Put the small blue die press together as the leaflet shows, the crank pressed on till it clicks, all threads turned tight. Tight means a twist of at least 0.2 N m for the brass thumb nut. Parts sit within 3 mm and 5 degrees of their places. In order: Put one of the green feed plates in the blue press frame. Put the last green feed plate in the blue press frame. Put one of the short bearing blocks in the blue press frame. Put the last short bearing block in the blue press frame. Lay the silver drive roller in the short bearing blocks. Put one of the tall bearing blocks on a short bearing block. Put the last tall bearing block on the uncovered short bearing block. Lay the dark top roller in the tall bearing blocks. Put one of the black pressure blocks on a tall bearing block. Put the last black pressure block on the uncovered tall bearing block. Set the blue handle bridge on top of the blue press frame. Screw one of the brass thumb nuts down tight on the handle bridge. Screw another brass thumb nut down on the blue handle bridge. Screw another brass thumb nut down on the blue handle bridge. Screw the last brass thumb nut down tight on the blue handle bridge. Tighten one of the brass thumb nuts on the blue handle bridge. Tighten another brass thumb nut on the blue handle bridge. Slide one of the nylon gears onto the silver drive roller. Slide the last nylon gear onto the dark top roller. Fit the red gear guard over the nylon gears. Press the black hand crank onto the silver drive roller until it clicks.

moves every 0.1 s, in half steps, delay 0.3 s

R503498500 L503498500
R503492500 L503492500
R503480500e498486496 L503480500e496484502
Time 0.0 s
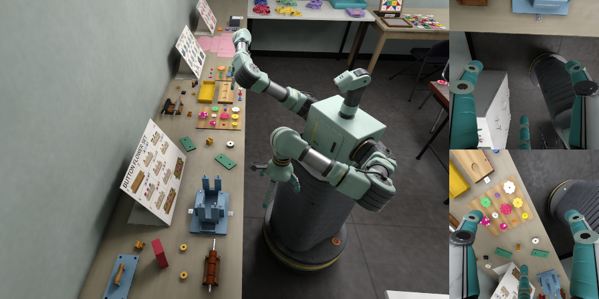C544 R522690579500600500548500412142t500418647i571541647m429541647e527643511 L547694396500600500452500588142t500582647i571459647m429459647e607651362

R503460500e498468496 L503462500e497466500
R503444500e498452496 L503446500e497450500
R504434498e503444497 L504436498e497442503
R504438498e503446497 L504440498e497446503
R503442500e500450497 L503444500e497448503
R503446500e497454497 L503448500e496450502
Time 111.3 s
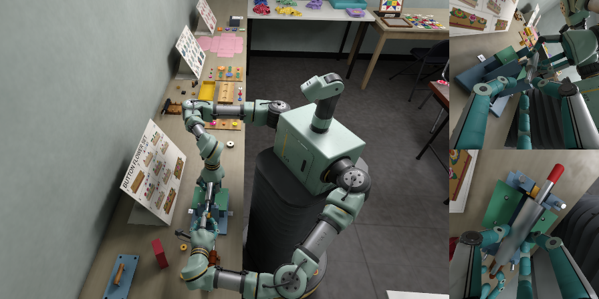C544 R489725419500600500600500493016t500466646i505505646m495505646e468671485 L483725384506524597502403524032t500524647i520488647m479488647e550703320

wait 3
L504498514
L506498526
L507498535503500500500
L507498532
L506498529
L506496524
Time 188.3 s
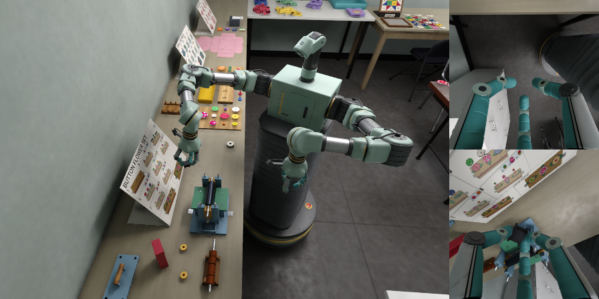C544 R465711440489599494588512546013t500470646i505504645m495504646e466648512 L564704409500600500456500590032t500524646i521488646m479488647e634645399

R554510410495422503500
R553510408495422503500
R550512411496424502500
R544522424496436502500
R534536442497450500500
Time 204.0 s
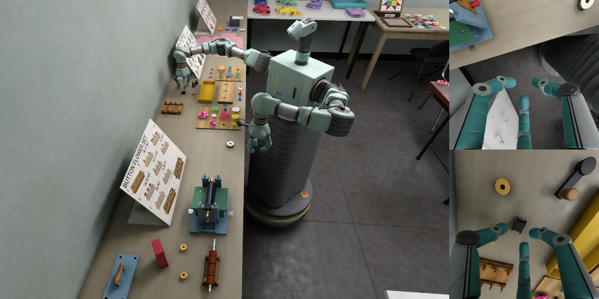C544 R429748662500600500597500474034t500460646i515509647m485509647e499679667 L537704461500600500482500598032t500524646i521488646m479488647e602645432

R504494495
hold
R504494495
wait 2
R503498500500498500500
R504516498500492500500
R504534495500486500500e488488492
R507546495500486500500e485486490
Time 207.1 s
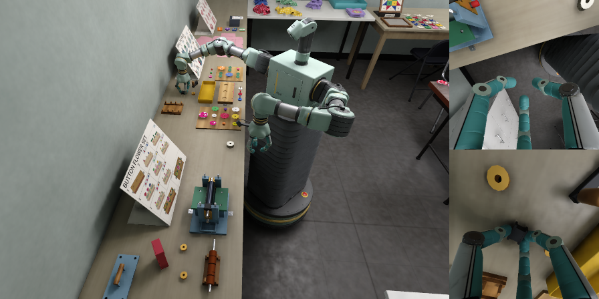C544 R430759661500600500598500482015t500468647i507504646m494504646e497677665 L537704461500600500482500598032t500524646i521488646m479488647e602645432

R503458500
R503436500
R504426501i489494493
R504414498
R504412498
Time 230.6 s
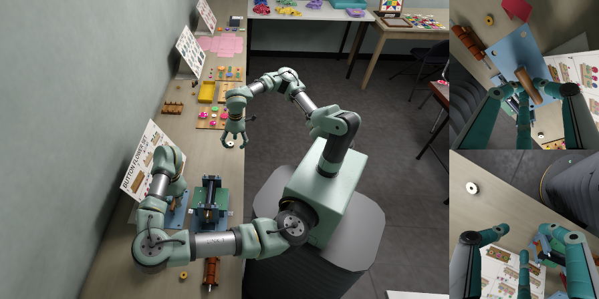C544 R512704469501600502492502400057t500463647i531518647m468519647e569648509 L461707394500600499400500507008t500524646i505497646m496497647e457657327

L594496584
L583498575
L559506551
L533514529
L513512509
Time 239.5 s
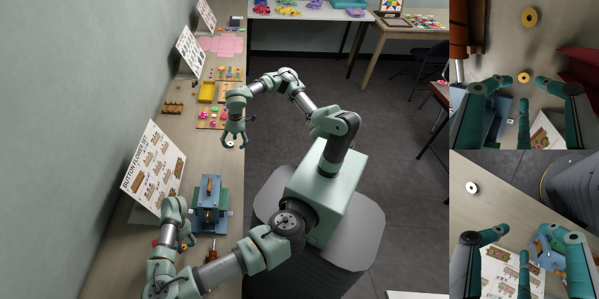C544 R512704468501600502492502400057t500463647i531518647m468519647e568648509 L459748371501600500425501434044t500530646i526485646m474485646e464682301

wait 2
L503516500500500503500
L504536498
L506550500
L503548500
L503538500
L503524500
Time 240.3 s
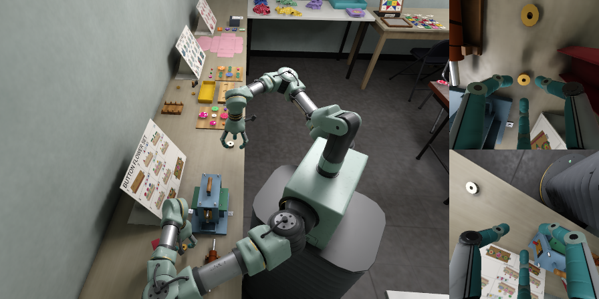C544 R512704468501600502492502400057t500463647i531518647m468519647e568648509 L460752371500600500425500434044t500530646i526485646m474485646e464684301

L503510500
L503502500
hold
hold
Lt500496500i497502500m503502500
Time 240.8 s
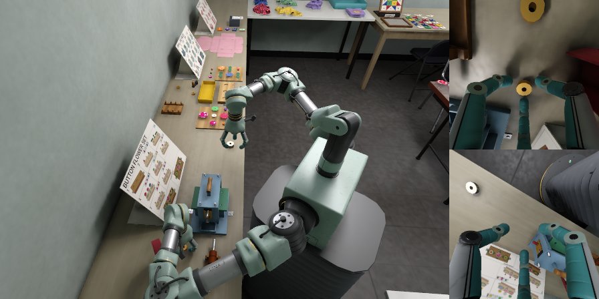C544 R512704468501600502492502400057t500463647i531518647m468519647e568648509 L460759371500600500425500434044t500530646i526485646m474485646e465688302

Lt500495500i496502500m504502500
Lm504502500
Lt500495500i496502500m504502500
Lt500495500i496502500m504502500
Lm504503500
Lt500495500i496502500m504503500
Lt500495500i496502500m504503500
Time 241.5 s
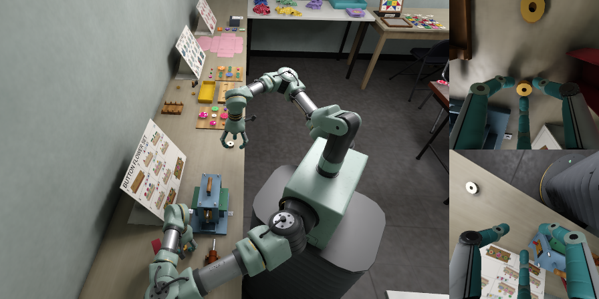C544 R512704468501600502492502400057t500463647i531518647m468519647e568648509 L460759371500600500425500434034t500524646i522487646m478487646e465688302

Lt500495500i496502500m504502500
Lt500499500i496502500m504502500
Lt500498499i498501499m503501499
Lt500495497i494504496m507504496
Lt500491496i490506495m511506494
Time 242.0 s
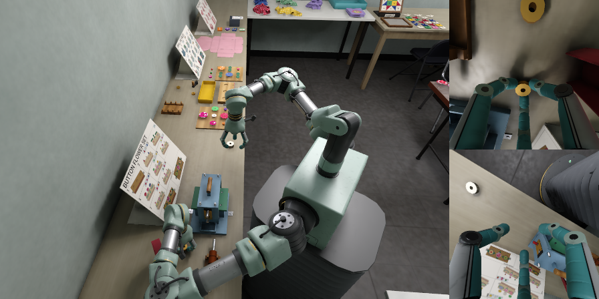C544 R512704468501600502492502400057t500463647i531518647m468519647e568648509 L460759371499600500425500434023t500518647i518490647m483490647e465688302

Lt500491496i489506495m511507494
Lm510506495
hold
Li490506495
hold
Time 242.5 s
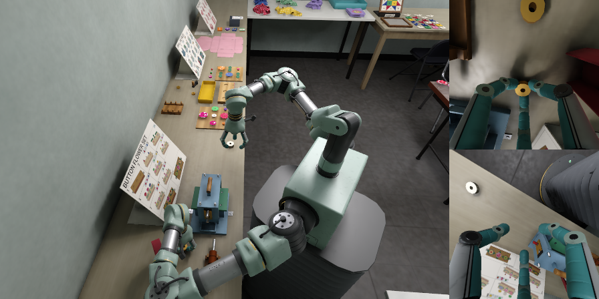C544 R512704468501600502492502400057t500463647i531518647m468519647e568648509 L460759371500600500425500434021t500517646i517490646m484491646e465688302

hold
L503474500
L503446500
L503410503
L506388505500498500500
L513376516500488500500
L521376531498476499500
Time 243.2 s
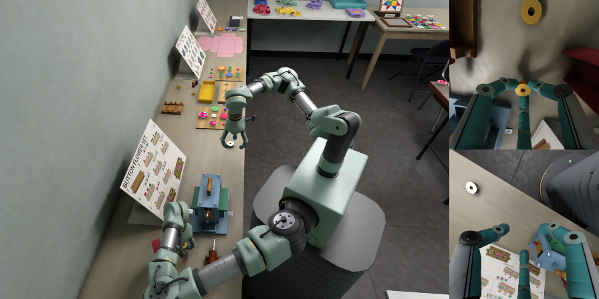C544 R512704468501600502492502400057t500463647i531518647m468519647e568648509 L460751371499600500425500434021t500517646i517490646m484491646e465685301

Re498502499 L534388556498460499500e471454565
L545402573498446499500
L556422588500432500500
L558436595500426500500
L559450594500428500500
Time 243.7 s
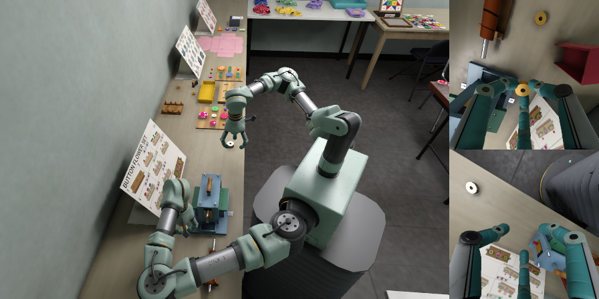C544 R512704468501600502492502400057t500463647i531518647m468519647e568648509 L464726380500600500441500419021t500517646i517490646m484491646e460674310

L553460585500434500500
L538480560500452500500
L524498534500472500500
L511508512
hold
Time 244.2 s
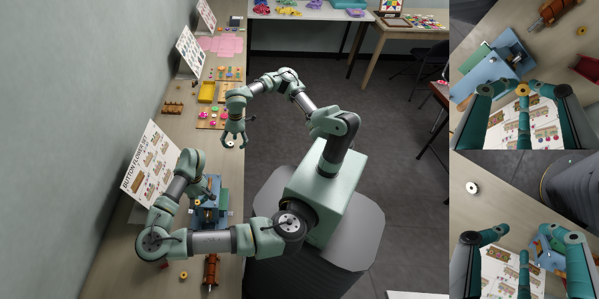C544 R512704469501600502492502400057t500463647i531518647m468519647e568648509 L475716398499600499485499401021t500517646i517490646m484491646e455672331

hold
hold
hold
hold
hold
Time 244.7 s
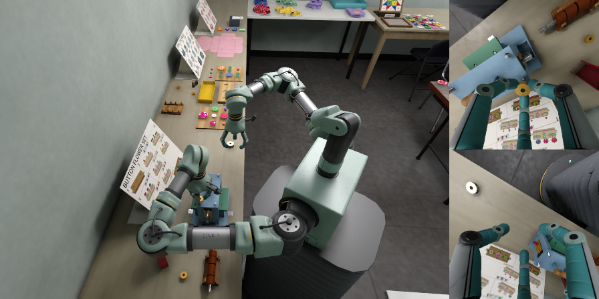C544 R512704468501600502492502400057t500463647i531518647m468519647e568648509 L477717401499600499493499400021t500517646i517490646m484491646e455674337

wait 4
L501498498
hold
hold
L501498496500500497500
L501500493
L502506494i490507495m511505495
L503512497
L501514498
L501514498
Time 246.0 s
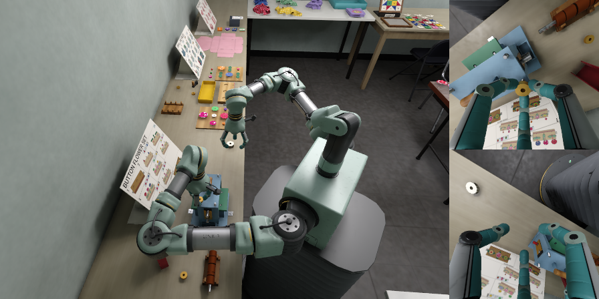C544 R512704468501600502492502400057t500463647i531518647m468519647e568648509 L477718400501600499493499400021t500517646i517490646m484491646e455674336

L501512498
L503510500
L503506500
Lt500494497i491505496m508505496
hold
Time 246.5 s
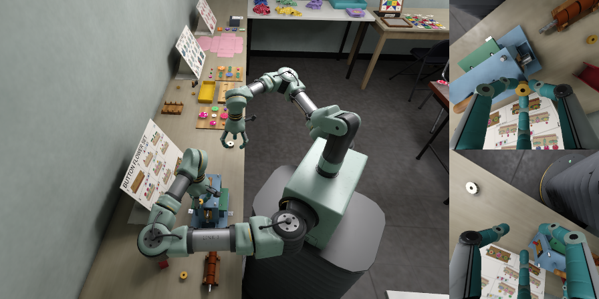C544 R512704468501600502492502400057t500463647i531518647m468519647e568648509 L477721400501600499493499400021t500517646i517491646m484490646e455676335

hold
L503498500500548500500
L503496503502596501500
L503496503504632501500
L503496500508638499500
L501496498511640499500t500491497i491507495m511503495
L501496498513642500500
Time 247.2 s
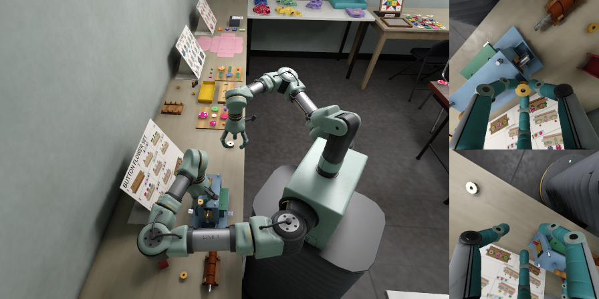C544 R512704468501600502492502400057t500463647i531518647m468519647e568648509 L477721400500600500459500409021t500517646i516490646m483492646e455673335

L503496497513642503500
L504498498513642503500
L504498498510642506500
L504498498509642508500
L504496498509640511500
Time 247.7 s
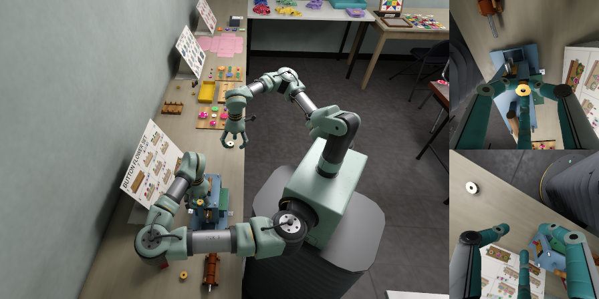C544 R512704468501600502492502400057t500463647i531518647m468519647e568648509 L476721400503600506402504483020t500517646i516490646m483492646e455670330

L504498498506640511500
L504498495506640511500
L503498497506642511500
L503496497506642511500t500491496i493507496m512502495
L503496497508642512500
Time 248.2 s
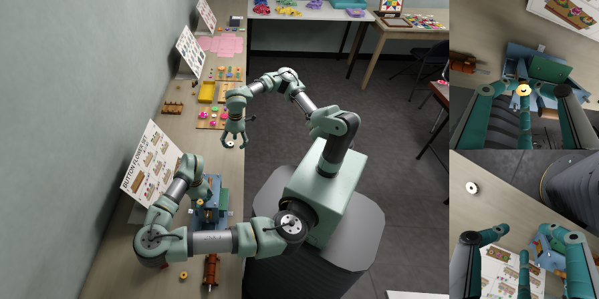C544 R512704468501600502492502400057t500463647i531518647m468519647e568648509 L476721401505600509448495585021t500517647i516491645m483492646e456664328

L501498496508640512500
L501498496508640512500
L500498497506640511500
L500496497506642511500
L498496499508642512500t500490495i490505496m509502497
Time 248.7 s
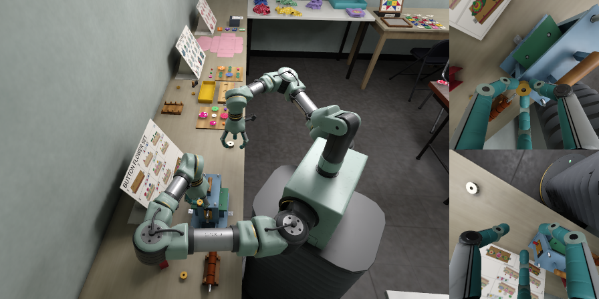C544 R512704469501600502492502400057t500463647i531518647m468519647e568648509 L477722401506599508542490590021t500518647i517491646m484492646e457660327

L498496499508640512500e505472507
L500498500508640512500
L500496500508640512500
L500498500508642512500
L500496500508634512500i489507494m509503496
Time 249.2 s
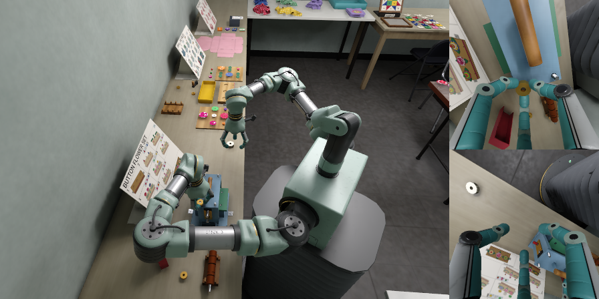C544 R512704468501600502492502400057t500463647i531518647m468519647e568648509 L477722400506600508600495494021t500517647i518491646m485491646e458654328

L500496500505594510500
hold
R503498500
L502496501500502500500
hold
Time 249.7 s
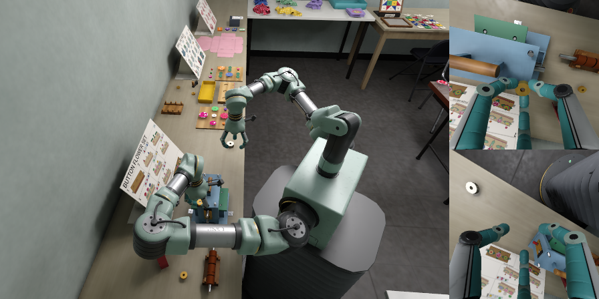C544 R512704468501600502492502400057t500463647i531518647m468519647e568648509 L477722400505600507554504416020t500517646i518490647m484491646e458651328

hold
L502498501504500498500t500494497i492505495m507503497
L500496500508498497500t500498499i497502499m502501499
L500496500510498495500t500501500i501500500m499499500
L500496500508492494500t500502500i502499500m498498500
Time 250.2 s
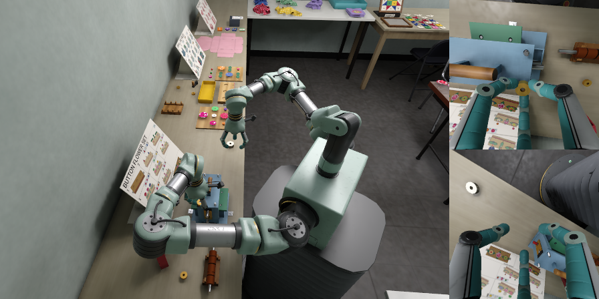C544 R512704468501600502492502400057t500463647i531518647m468519647e568648509 L477722400505600507552503415020t500517646i517490646m484491646e458651328

L502494501499454492500t500503500i503498500m497498500
L503492500491408489500t500503500i503498500m497498500
L503488500486376488500m498499500
L503488500488366487500t500502500i501499500m499499500
L503490500489364485500t500502500m499499500
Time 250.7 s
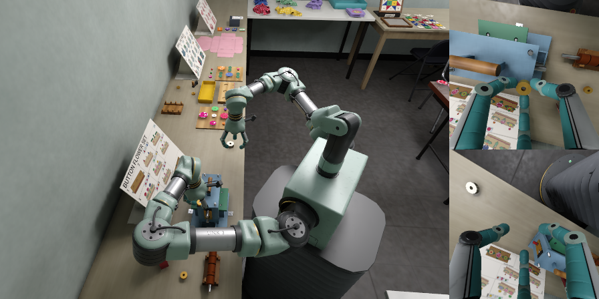C544 R512704468501600502492502400057t500463647i531518647m468519647e568648509 L476721400508599512565504424027t500521647i520489647m482490646e458653325

L504494498490362484500
L503496497490362484500m499499501
L501498498491362487500t500501500e497512500
L503498500491364487500
L503498500491364487500
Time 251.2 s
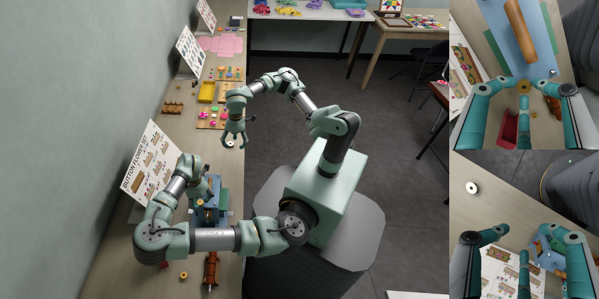C544 R512704468501600502492502400057t500463647i531518647m468519647e568648509 L477720400508599511596489527032t500524647i521488647m480488646e457656325

L503498500490364484500
L503498500490362484500
L503498500490362484500
L503498500491364487500
L503496500491364487500
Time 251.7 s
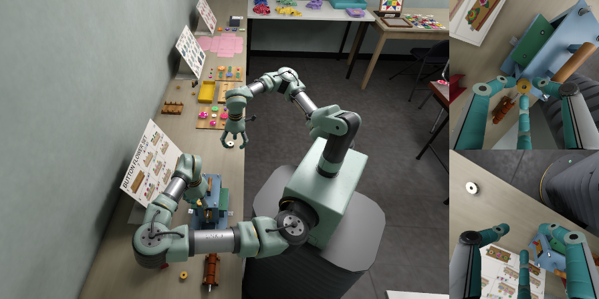C544 R512704468501600502492502400057t500463647i531518647m468519647e568648509 L477720400508599511522487597033t500524647i521488647m479488647e457660325

L503498500489364485500
L503498500490362484500
L503498500490362484500e498520506
L501496498491364487500
L503496500491364487500
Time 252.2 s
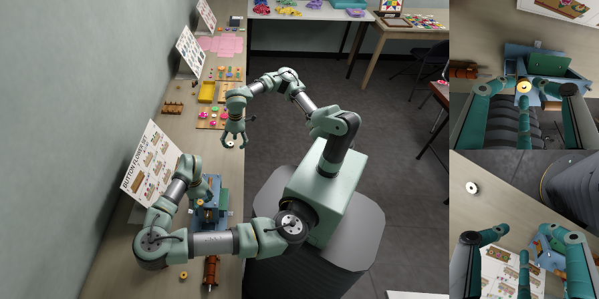C544 R512704468501600502492502400057t500463647i531518647m468519647e568648509 L477720400507599511426498567033t500524647i521488647m479488647e456665325

L503498500489364485500
L503500500490362484500
L503502500492362485500
L503504500491364487500
L503506500488364490500
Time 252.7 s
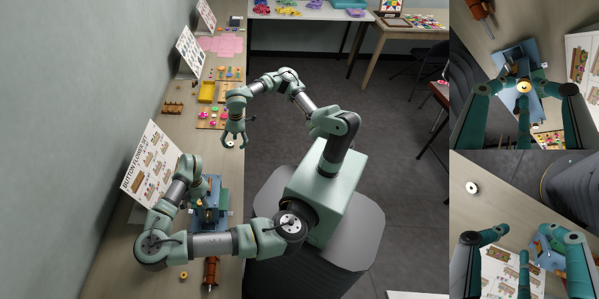C544 R512704468501600502492502400057t500463647i531518647m468519647e568648509 L477720400507599511406510469033t500524647i521488647m479488647e456670326

L503508500487370491500e497518519
L503504500490410494500
L503502500494454498500
L503498500
hold
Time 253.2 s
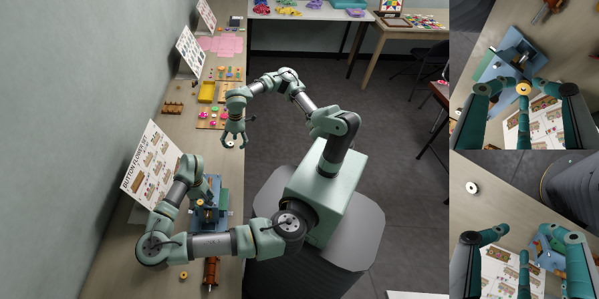C544 R512704468501600502492502400057t500463647i531518647m468519647e568648509 L477721400505600509469510405033t500524647i522488647m479488647e456674328

hold
Lt500496500i496502500m504503500
Lt500495500i495502500m505503500
Lt500495500i495502500
Lt500495500i495503500m505503500
Lt500495500i495503500m501501500
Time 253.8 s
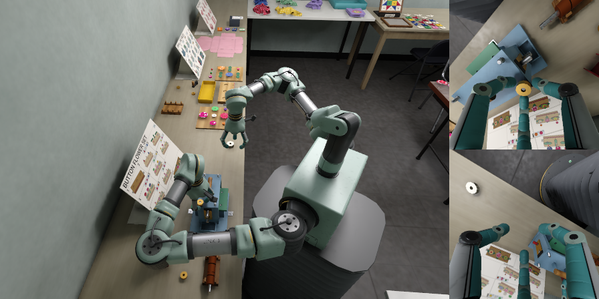C544 R512704468501600502492502400057t500463647i531518647m468519647e568648509 L477722400504600508480508402027t500522647i519489647m481489647e455675329

Lt500497499i496502498m504503498
Lt500495497i492504495m509505495
Lt500492495i488507493m513507493
hold
hold
L503496500502508501500
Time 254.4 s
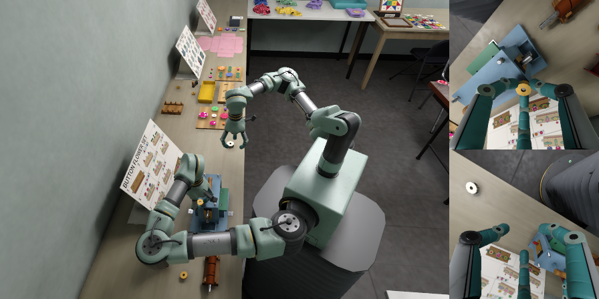C544 R512704468501600502492502400057t500463647i531518647m468519647e568648509 L477722400504600508480508402022t500519647i516490647m484491647e455675329

L503496500503548503500
L503496500505594507500
L503496500506626511500
L503496500508636512500t500494498i492506496m511503496
L503496500508638512500t500493497i491507495m512504495
L503496500506640511500t500492497i490507495m513504494
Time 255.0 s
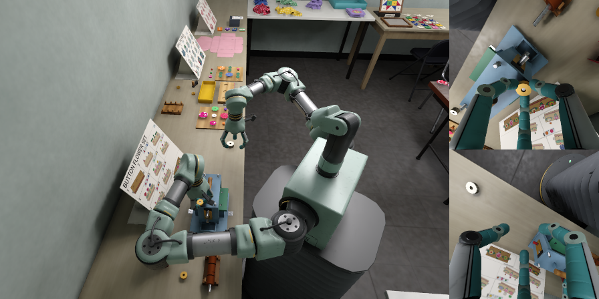C544 R512704468501600502492502400057t500463647i531518647m468519647e568648509 L477722400505600508447509415021t500518646i516490646m484492646e456672329

L501498498506640511500
L501498498508640512500i491507495
L501498498508640512500
L504496498508640512500
L503496500508640512500
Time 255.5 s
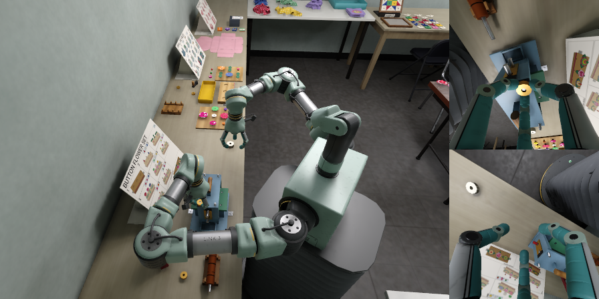C544 R512704468501600502492502400057t500463647i531518647m468519647e568648509 L477722401505600508400505506021t500518646i515490646m483492647e456666328

L501496498508638512500
L501498498508638512500
L501496498508640512500
L501496498506640511500t500491496i492506496m514503494
L501496498506640511500e503472503
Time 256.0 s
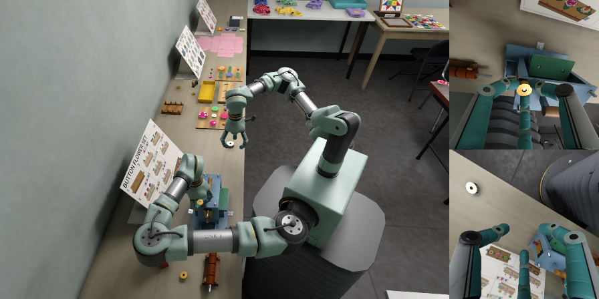C544 R512704469501600502492502400057t500463647i531518647m468519647e568648509 L477722401505600508458494590021t500519647i515491646m483492647e456662327

L501498498508640512500
L501496498509640511500
L501496498509640511500m513502495
L501498498506640511500
L502498501508640512500
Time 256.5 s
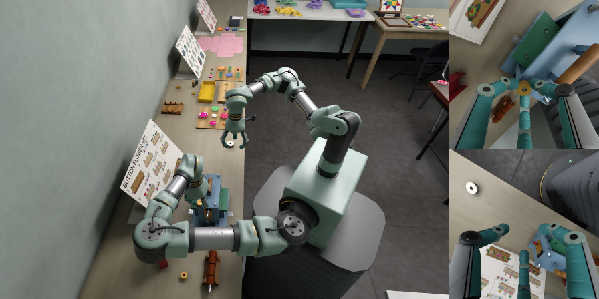C544 R512704469501600502492502400057t500463647i531518647m468519647e568648509 L477722400505600508560490580021t500519647i516492646m484492646e457656328

L502498501508640512500
L502498501508638512500
L503496500506640511500i489506495m511503496
L503498500506640511500
L503498500506632511500
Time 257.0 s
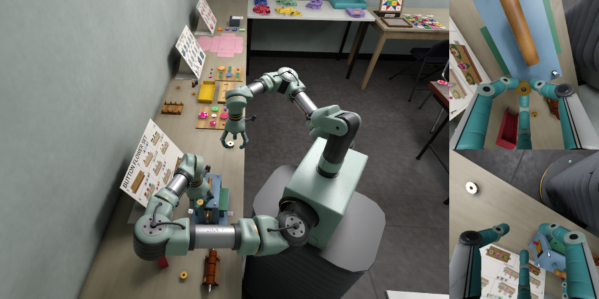C544 R512704468501600502492502400057t500463647i531518647m468519647e568648509 L477722400505600508599496484021t500519647i517491646m485492646e458652328

L503498500505592507500
L503498500503546503500
Lt500493497i491507495m509502496
Lt500495498i492506496m508501497
L503496500500500500500
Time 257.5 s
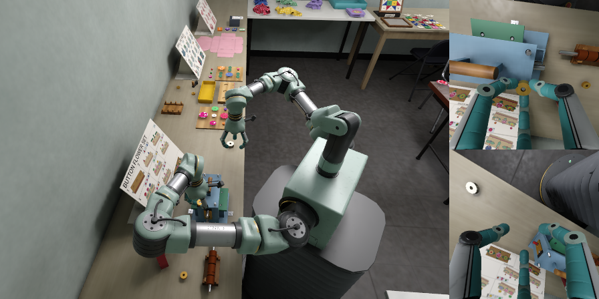C544 R512704468501600502492502400057t500463647i531518647m468519647e568648509 L477722400505600507548504412021t500518646i517490647m485491646e458650329

hold
Lt500496498i494504497m506501498
L503498500504500498500t500499499i498502499m502501499
L503498500508500497500t500501500i501500500m499500500
L501496498510500495500t500502500i502499500m498499500
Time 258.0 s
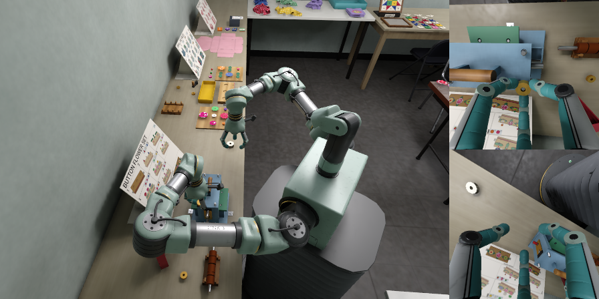C544 R512704468501600502492502400057t500463647i531518647m468519647e568648509 L477722400505600507545504411021t500518646i517490647m485491646e458650328

L501496498508492494500t500503500i503498500m497498500
L503494500499454492500t500504500i503498500m497497500e500502497
L503492500489408491500t500503500m497497500
L503488500486376488500
L503488500488364487500t500501500m498499500
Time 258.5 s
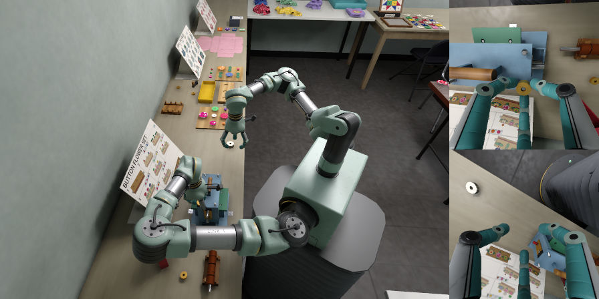C544 R512704468501600502492502400057t500463647i531518647m468519647e568648509 L477722400508599513548507413027t500521646i520489647m482490647e458652325

L503490500489362485500
L503494500490360484500
L501496498490360484500
L501498498490360484500
L501498498492362485500e499514502
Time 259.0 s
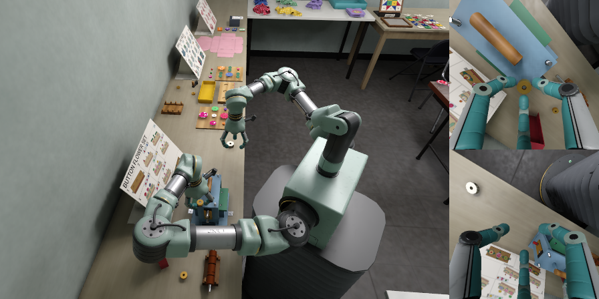C544 R512704469501600502492502400057t500463647i531518647m468519647e568648509 L477720400507599511599494488033t500524646i522488647m479487647e458653326

L503498500489362485500
L503498500489362485500
L503496500489362485500
L503498500492360485500
L503498500492360485500
